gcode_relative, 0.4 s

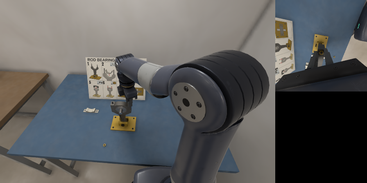R 414 217 215, -1 -1 -100, -90 -44 1, 22. Base. Head 2 45. Camera 22 158 693, 70 3 -71, 4 -100 0

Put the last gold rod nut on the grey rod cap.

G91 G1 X-0.7 Y0.0 Z9.7 A0.0 B0.0 C0.5 S22.3
